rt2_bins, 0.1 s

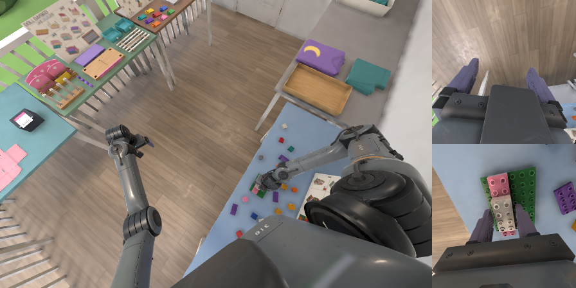R 107 -289 802, 0 0 -100, -91 -41 0, 44. L 607 188 980, 0 0 -100, 0 -100 0, 94. Base. Camera 205 -28 1731, 27 -17 -95, -53 -85 0

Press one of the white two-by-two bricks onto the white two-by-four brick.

0 128 128 130 128 128 128 137 128 128 128 128 128 128 0 128 128 128
